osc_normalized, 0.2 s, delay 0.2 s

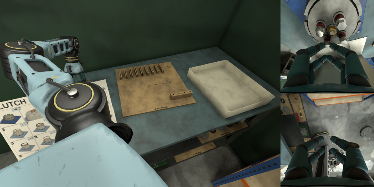R 434 -259 274, 0 0 -100, -30 -95 0, 15, tips 19 -16 131, 19 15 131, -19 16 131, -19 -16 131. L 60 677 121, -25 -34 -91, 81 -59 0, 8, tips 18 12 131, 19 -12 130, -19 -5 129, -19 6 128. Base. Head 58 49. Camera 93 68 637, 34 56 -75, 85 -52 0

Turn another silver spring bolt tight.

[0.000, 0.000, 0.000, 0.000, 0.000, 0.000, 0.74, 0.000, 0.000, 0.000, 0.000, 0.000, 0.000, 0.000, 0.000, 0.000, 0.000, 0.000, 0.000, -0.007, 0.006, 0.000, -0.001, 0.004, -0.171, 1.00, 0.000, 0.000, 0.000, 0.000, 0.000, 0.000, 0.000, 0.000, 0.000, 0.000, 0.000, 0.000, 0.000, 0.000, 0.000, 0.000, 0.000]
